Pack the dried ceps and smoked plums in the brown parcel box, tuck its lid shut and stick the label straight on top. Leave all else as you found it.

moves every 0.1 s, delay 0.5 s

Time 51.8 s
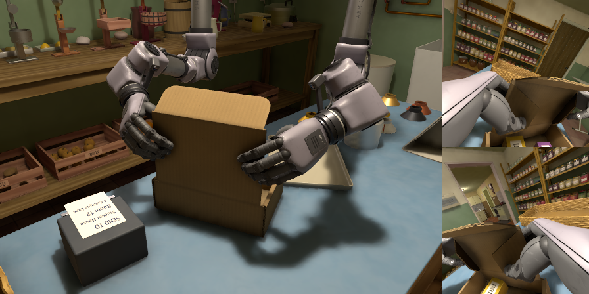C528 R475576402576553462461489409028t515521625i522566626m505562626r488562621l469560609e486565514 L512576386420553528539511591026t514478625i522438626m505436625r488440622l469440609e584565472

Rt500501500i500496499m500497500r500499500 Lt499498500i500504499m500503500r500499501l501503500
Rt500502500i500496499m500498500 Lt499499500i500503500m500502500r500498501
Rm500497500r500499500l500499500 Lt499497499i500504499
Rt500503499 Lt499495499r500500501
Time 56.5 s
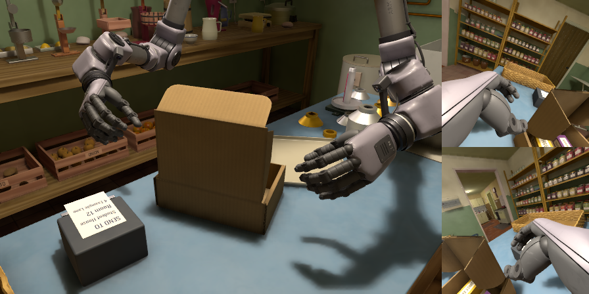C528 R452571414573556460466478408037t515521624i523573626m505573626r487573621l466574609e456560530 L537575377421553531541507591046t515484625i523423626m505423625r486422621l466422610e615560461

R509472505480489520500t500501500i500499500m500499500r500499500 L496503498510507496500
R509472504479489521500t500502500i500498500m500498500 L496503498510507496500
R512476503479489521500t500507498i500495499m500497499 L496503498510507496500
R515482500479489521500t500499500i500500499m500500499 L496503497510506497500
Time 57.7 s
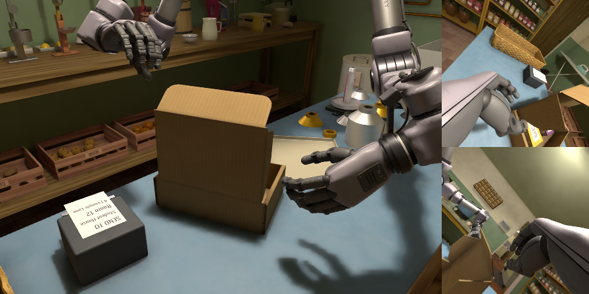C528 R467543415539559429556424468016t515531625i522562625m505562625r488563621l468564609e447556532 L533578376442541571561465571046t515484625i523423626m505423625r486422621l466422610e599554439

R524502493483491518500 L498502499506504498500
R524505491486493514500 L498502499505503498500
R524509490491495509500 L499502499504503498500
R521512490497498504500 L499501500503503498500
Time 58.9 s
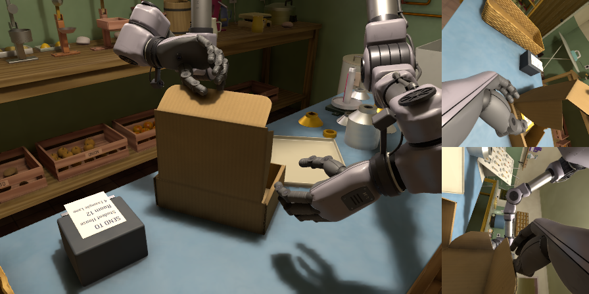C528 R495550407535534413591467523016t515531625i522563626m505562625r488563621l468564609e487565510 L531580376457527586567446551046t515484625i523423626m505423625r486422621l466422610e586546426

R509515520499499501500
R509516520499499502500t502500499
R509517518498499502500
R508518517498499501500
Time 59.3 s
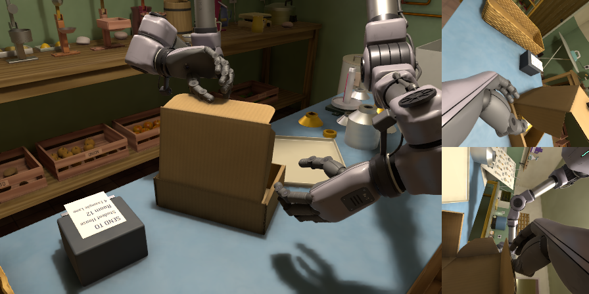C528 R498557416535534413591467523016t514531625i522563626m505562625r488563621l468564609e491566519 L531580375457527586567446550046t515484625i523423626m505423625r486422621l466422610e586545425

R508519517498499501500t503500500
R508520516498499502500
R507520514499499502500
R506518511499499502500
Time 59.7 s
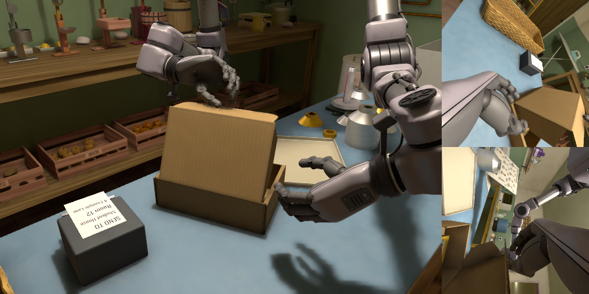C528 R502563424535533412592469525016t514531624i522562626m505562625r488563621l468564609e495565529 L531580375457527586567446551046t515484625i523423626m505423625r486422621l466422610e586545425

R504513508t502499501
R502507504
R500502500500500500500
hold
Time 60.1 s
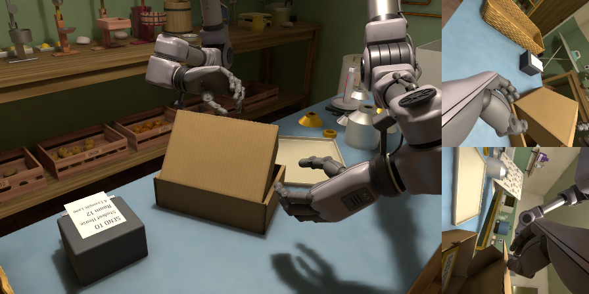C528 R506571431535531412592472527015t515532624i522562626m505562625r488563621l468564609e499564537 L531580375457527586567446551046t515484625i523423626m505423625r486422621l466422610e586545425

Rt501498501
L496502502
Rt501497501 L483506506
R500500500 L469511512
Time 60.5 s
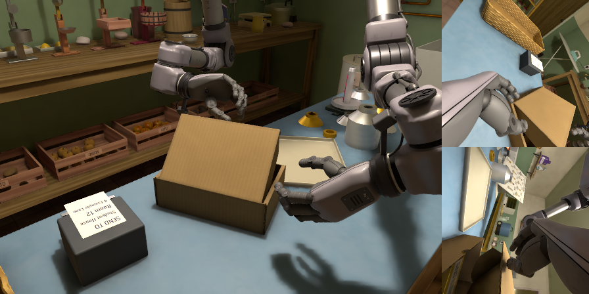C528 R507575434535531412592474528015t516532624i522562626m505562625r488563621l468564609e501563541 L531580375457527586567446551046t515484625i523423626m505423625r486422621l466422610e586545425

Rt500498500 L460513515
L456514517501499499500
Rt500498500 L456512517
L457512517500500500500
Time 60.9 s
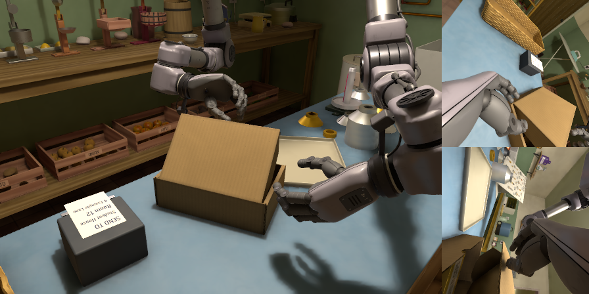C528 R507575434535531412592474528015t516532625i522562626m505562625r488563621l468564609e501563540 L530581376457527586567446551046t515484625i523423626m505423625r486422621l466422610e586545426

L463511516
L470510516
L477509515
R500503499 L484508511
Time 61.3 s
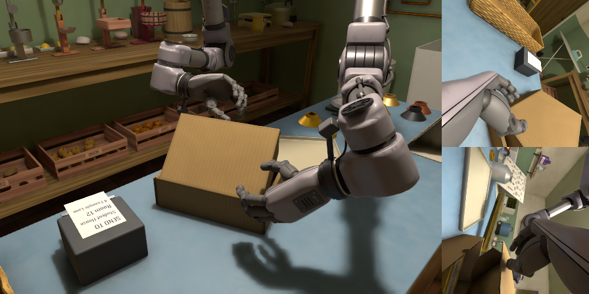C528 R507575434535531412592474528016t515531624i522562626m505562625r488563621l468564609e501563540 L513586383456526586566445550046t515484625i523423626m505423625r486422621l466422610e575547430

R500509497498499502500 L493504507499500500500
R500515495496498503500 L499502504497500501500
R500517493495498504500 L502500502
R499517491495498505500 L502500503498500501500
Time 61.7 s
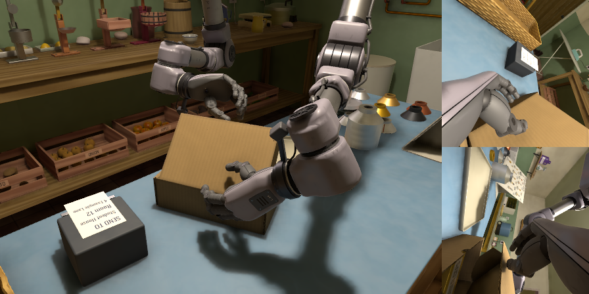C528 R507575434535531412592474528016t515531624i522562626m505562625r488563621l468564609e501563540 L498591390457526586567445550046t515484625i523423626m505423625r486422621l466422610e565548434

R498515488495498505500t501497501 L501501503497500501500
R498512488496498504500 L501501503497500501500
R499507493497499503500 L501501503
R500502497499500501500
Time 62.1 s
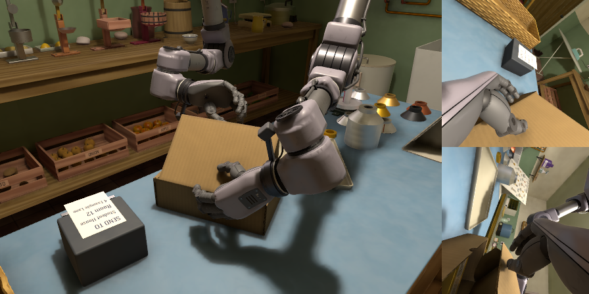C528 R507580432536528411593478530015t515532624i522562626m505562625r488563621l468564609e500563539 L495592393456528586567447552046t515484625i523423626m505423625r486422621l466422610e562549438

Rt500495501
Lt498501500r500502500
R500502499 Lt498502500
R502506499t500494501 L501503501499500501500r500502501
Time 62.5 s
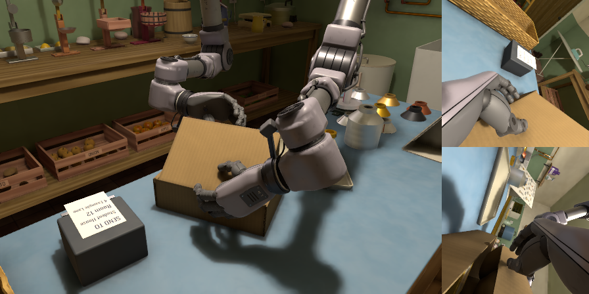C528 R506585428537525410593486534014t515533624i522562626m505562625r488563621l468564609e499564535 L496592393456531584568450554045t516483625i523423626m505423625r486422621l466422610e563550440

R503510499500501500500t500494501 L501505501
R503512500 L502505501498501501500r500502501
R502513501 L502505501496501501500t497500499r500502500
R501512502t500495501 L502505502495500502500
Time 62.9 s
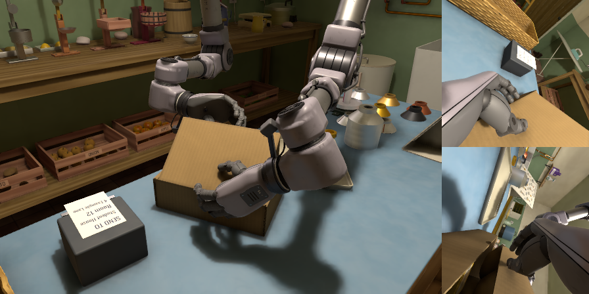C528 R506585428537524410593486534014t515533624i522562626m505562625r488563621l468564609e499564534 L496592393456531584568450554045t516483625i523423626m505423625r486421621l466422610e563551440

R501512501 L502504502494500502500
R500512501 L502505503494500502500t496499500r500501499
R500510500 L502505502495500502500
R500506499t499494501 L502504502497500502500t495498500
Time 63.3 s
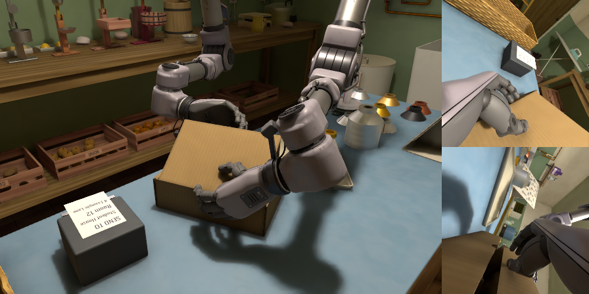C528 R507590428536524410593486533016t515532624i522562626m505562625r488563621l468564609e499564534 L496593393456532584569453555047t516485625i523423626m505423625r486422622l466422610e563551440

hold
Lt495497500
Rt498494501 Lr500499500
R500498501t498499501i500497500m500498500r500498500l501497500 L501503501499500500500t494497500
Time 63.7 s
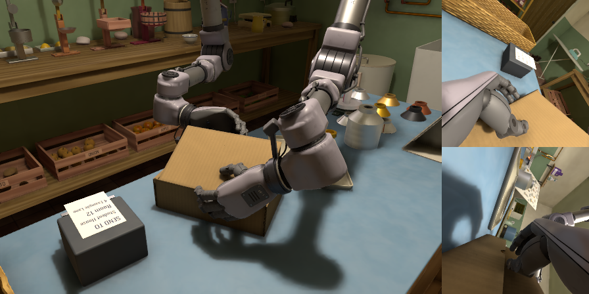C528 R508595429536524410593486534015t516532624i522562626m505562625r488563621l468564609e499564535 L496595394455538581570460558048t517486624i523423626m505423625r487423622l466422610e564553443

R501497508t499501500i500498500m500499500r500497500
R502497516t500511497i499493498m500497499 L501504501498500500500t493496499
R503496519t501520493i499488496m500494498 L501505501497500501500
R501493519501500500500t502520492i499488496m500493498 L501505500497500501500
R494482517505500500500t501512495i500494497m500496498 L501505500496500502500
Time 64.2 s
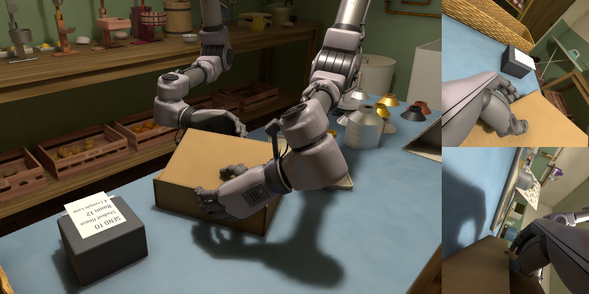C528 R508596429536524410593486534016t516531624i522562626m505562625r488563621l468564609e499564534 L496595394454538580571462559047t517485625i523423626m505423625r487423621l466422610e565553444

R484471513509501499500t499489504i500505502m500503502 L501505499495500502500t495496499
R472463507513501498500 L501505500494500502500
R464461500515501498500m500504502 L501504500494500502500
R459468488514501499500i500502500 L501504500494500502500t497496500
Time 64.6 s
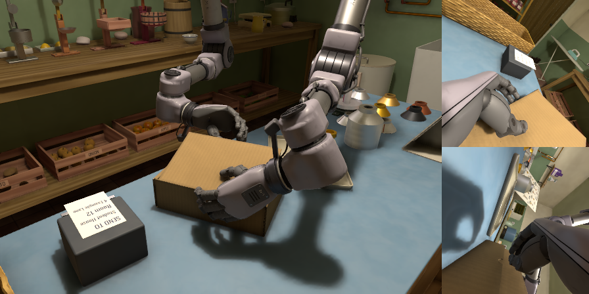C528 R509595436536525410593486533000t516544621i521554624m505557624r488560621l469561609e500563540 L496596394454540579571464560047t514485624i523423626m505423625r487423621l466422610e565554445

R460477478512501499500 L501503500495500502500
R463483475510501498500 L501503500495500502500t498496500
R468486479509501499500 L501503500496500502500t499497500
R475490484507501499500 L501503501496500502500t499496499
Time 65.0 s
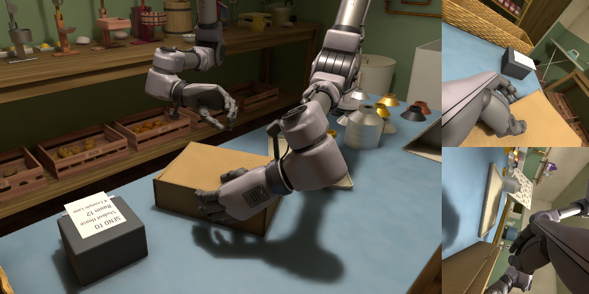C528 R500582441535538414593480530007t515537624i521558626m505558625r488560621l469561609e493562547 L496597394453544576572469562046t513484624i523423626m505423625r487423621l466422610e565554446

R482493489505501500500 L501504501
R490496495502501500500 L500503501498500501500t498495499
L500503501
hold
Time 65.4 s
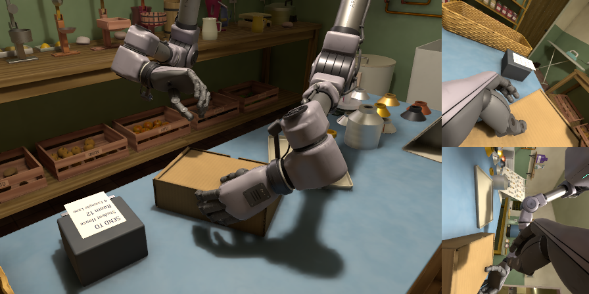C528 R484573433535552422593474524010t515534624i522559625m505559625r488560621l469561609e470563540 L496598393451548573573476564046t513484625i523423626m505423625r487423621l466422610e566556448

hold
L503489497t496497500i500498500m500497500r500497500l499497500
L508475495498499501500
L518466501493497505500t500502500m500498500
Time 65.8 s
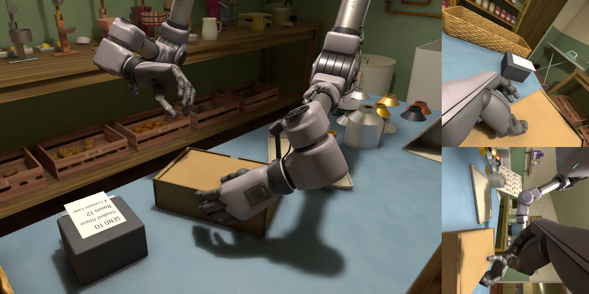C528 R477571429535556425593472522010t515534624i522559625m505559625r488560621l469561609e460561533 L496598393451549572573479565047t515485624i523423626m505423625r487423621l466422610e567556449

L528465513488494508500t502504500
L536472527485492510500t503504500
R500501500 L537478535485492512500
L535484539486493511500
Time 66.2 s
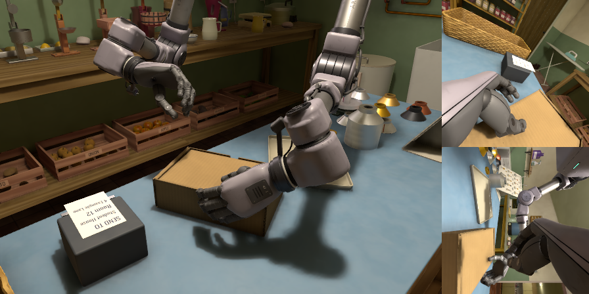C528 R477571429534556425593472522010t515534624i522559625m505559625r488560621l469561609e460561533 L497595393451550571573479565045t513482624i523422626m505421625r486421621l465421610e567556449

L531489538488494510500
L526493534491494509500
L523496529494494508500
L519499523496495506500
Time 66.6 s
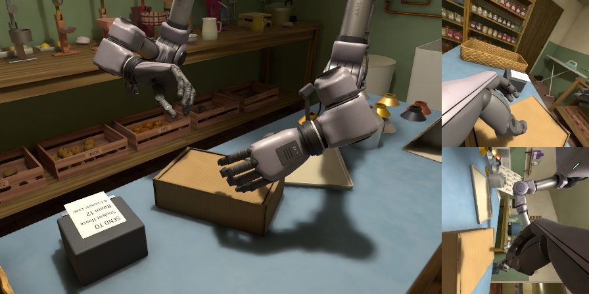C528 R477571429534556425593472522010t515534624i522559625m505559625r488560621l469561609e460561533 L509582399438555556568501574050t515485624i523421626m505420625r486420621l465419610e578563463

L515500518497496504500
L508500510498498503500
hold
hold
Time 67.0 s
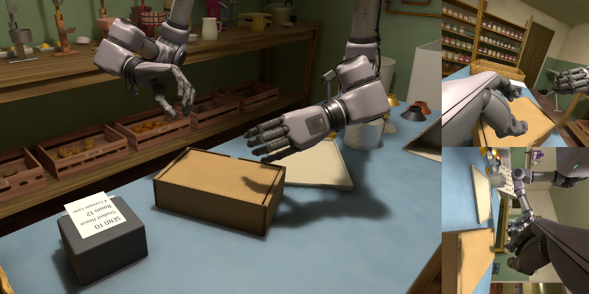C528 R477571429534556425593472522010t515534624i522559625m505559625r488560621l469561609e460561533 L521577413426554540559522578050t515486624i523421626m505420625r486420621l465419610e598565486

hold
hold
B501497503
B502492508
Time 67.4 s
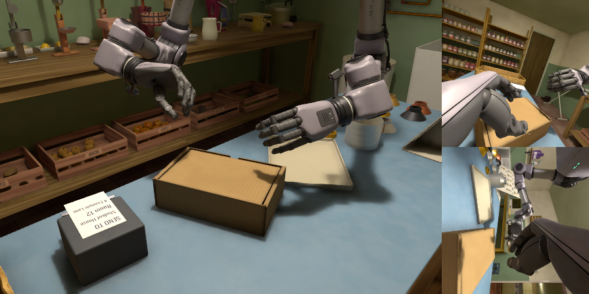C528 R477571429534556425593472522010t515534624i522559625m505559625r488560621l469561609e460561533 L526577419422552534553528580050t515486624i523421626m505420625r486420621l465419610e609562496

B504485514
B506479520
B508474526
B510468532
B512463537
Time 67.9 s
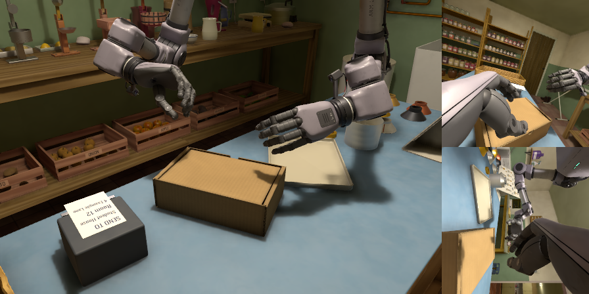C528 R477571429535556425593472522010t515534624i522559625m505559625r488560621l469561609e460561533 L526577419421552534553528580050t515486624i523421626m505420625r486420621l465419610e609562496

B514457542
B516452547
B517449551
B518445555
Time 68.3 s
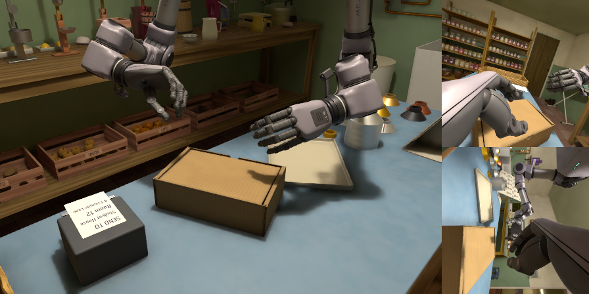C528 R473571425540556427592472528010t515534624i522559625m505559625r488560621l469561609e450561529 L522577419419551529548528583050t515486624i523421626m505420625r486420621l465419610e601562501

B520441560
L498500500 B521439562
B523435565
B523433567
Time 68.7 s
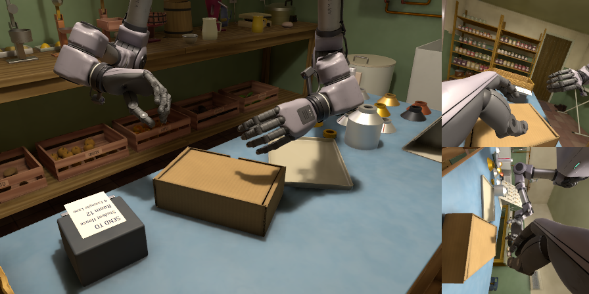C528 R464571418549556433587472540010t515534624i522559625m505559625r488560621l469561609e430561519 L514577418416551518537528589050t515486624i523421626m505420625r486420621l465419610e583562509

B524433568
B524431569
B524431569
B525430570
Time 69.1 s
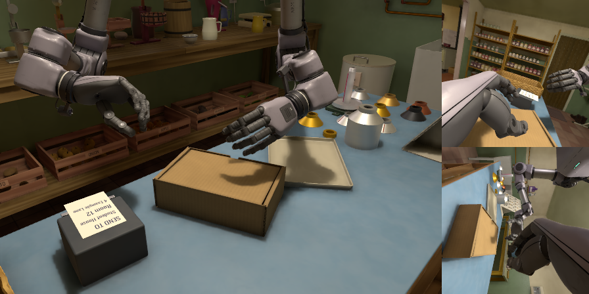C528 R456571407560556443579472555010t515534624i522559625m505559625r488560621l469561609e404561500 L505577416414552503520528594050t515486624i523421626m505420625r486420621l465419610e557562517

B526429572
B524432569
B524432569
B523433567
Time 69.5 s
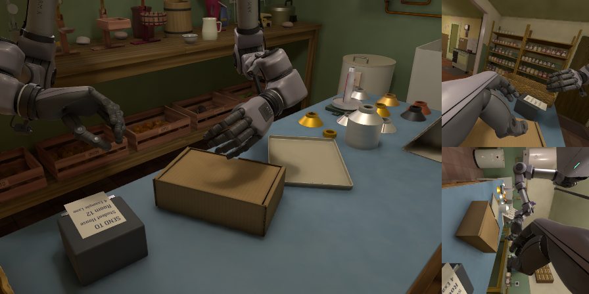C528 R447571392570556456566472570010t515534624i522559625m505559625r488560621l469561609e379561473 L494577411415551485500528596050t515486624i523421626m505420625r486420621l465419610e524562521

B522435564
B521440560
B520443558
B518446555
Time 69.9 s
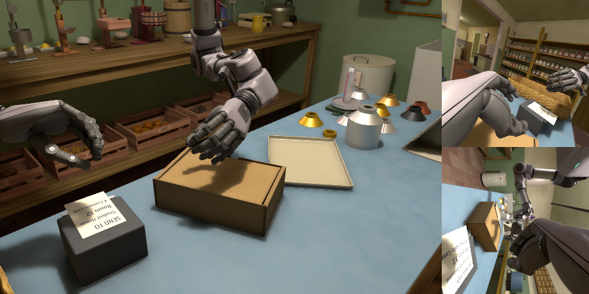C528 R443571375578556472550472582010t515534624i522559625m505559625r488560621l469561609e359561440 L485577403420551468480528594050t515486624i523421626m505420625r486420621l465419610e491562517

B516451549
B514456544
B513459541
B512464536
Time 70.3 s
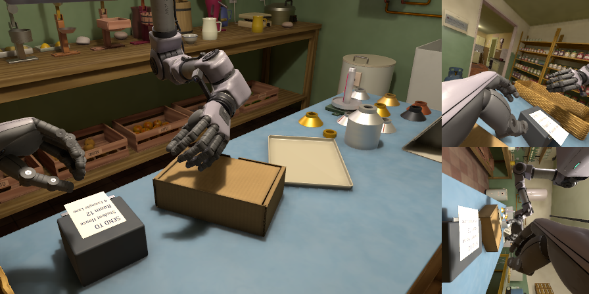C528 R442571360582556487534472590010t515534624i522559625m505559625r488560621l469561609e347561407 L478577395428552454463528589050t515486624i523421626m505420625r486420621l465419610e462562508

B509471529
B507476524
B505482518
B504488512
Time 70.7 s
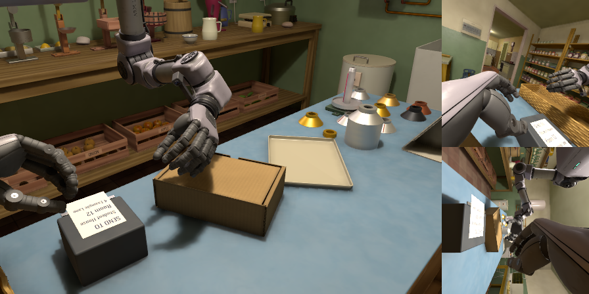C528 R443571348583556499520472594010t515534624i522559625m505559625r488560621l469561609e342561380 L473577388435551444451528582050t515486624i523421626m505420625r486420621l465419610e441562497

B502494506
hold
hold
hold
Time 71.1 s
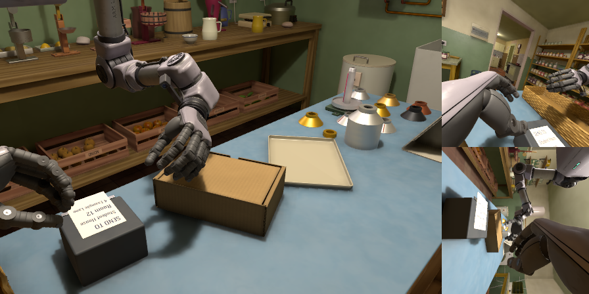C528 R445571341583556506512472595010t515534624i522559625m505559625r488560621l469561609e341561363 L471577384440551438444528578050t515486624i523421626m505420625r486420621l465419610e428562489

hold
L498501501500500499500t500499500i500501500l500499500
L488505507497498495500t500496500i500504500m500504500r500504500l500502500
L476509514494496490500t500493500i499507500m500507500r501507500l501506500
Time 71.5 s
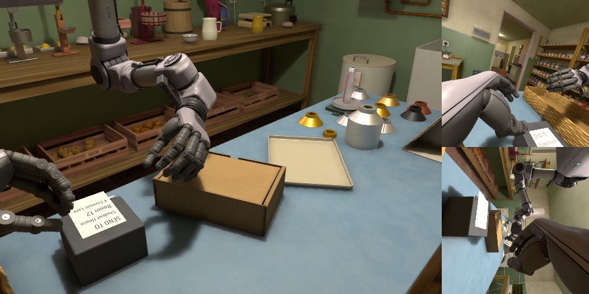C528 R445571340583556507511472595010t515534624i522559625m505559625r488560621l469561609e341561358 L471577383441551437443528577050t515486624i523421626m505420625r486420621l465419610e425562486

L464514521491495485500t500490500i499510500m500510500r501510500l502509500
L458516525490495481500t500494500i499506500m500505500r500505500l502510500
L454519527489494480500i500505500m500505500r500504500l501503500
L455518526488494481500t500497500m500504500r500504500l501503500
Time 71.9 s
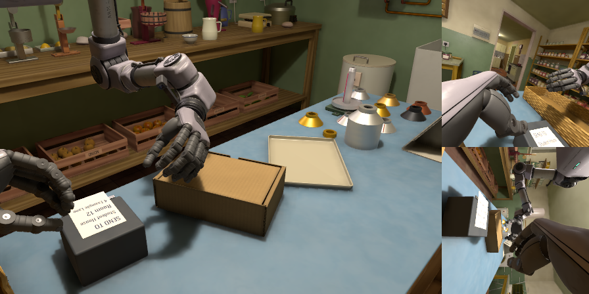C528 R445571340583556507511472595010t515534624i522559625m505559625r488560621l469561609e341561359 L470577383442552437443530577050t515485624i523421626m505420625r486420621l465419610e425562486

L459518525489495482500t500499500i500503500m500501500l500502500
L463517522491496483500t501487497i499508498m500503499
L469517515492496485500t500499500i500501500m500501500
L477516507493497487500t500494499i500503499m500503499
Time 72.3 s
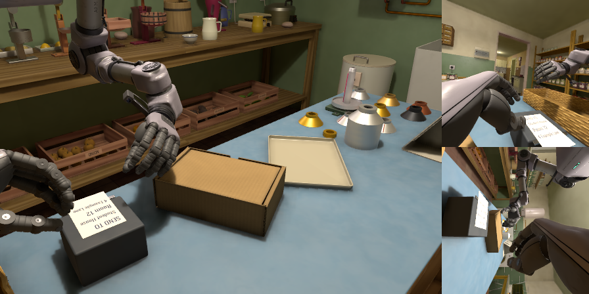C528 R445571340583556507510472595010t515534624i522559625m505559625r488560621l469561609e341561359 L455583392460554426447552567032t515477624i522430626m505429625r487429621l467429610e408555497

L489513497495498491500t499505502i500496501m500500501
L499509490
L503506491499501499500
L502503495t500501500
